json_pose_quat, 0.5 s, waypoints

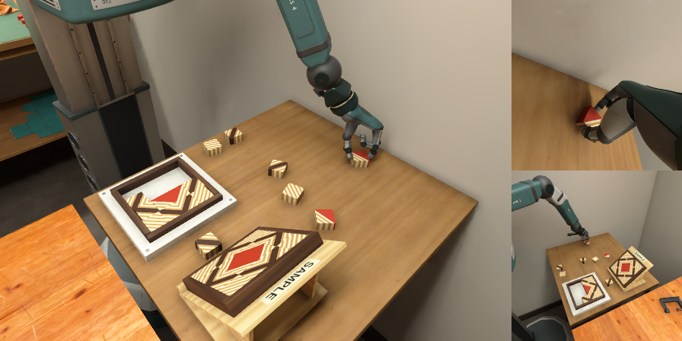R 644 292 25, 16 -17 -97, 72 69 0, 21, tips 16 22 124, 16 70 125, 7 44 67. Base. Camera 913 -381 575, -51 54 -67, 73 68 0
{"arm": {"position": [0.644, 0.292, 0.025], "rotation": [0.109, 0.389, 0.914, -0.047], "gripper": 0.021, "thumb": [0.016, 0.022, 0.124], "index": [0.016, 0.070, 0.125], "middle": [0.007, 0.044, 0.067]}, "base": [0.000, 0.000, 0.000]}

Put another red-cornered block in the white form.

{"arm": {"position": [0.608, 0.237, 0.072], "rotation": [0.109, 0.413, 0.903, -0.050], "gripper": 0.006, "thumb": [0.016, 0.028, 0.123], "index": [0.016, 0.064, 0.124], "middle": [0.007, 0.044, 0.064]}}
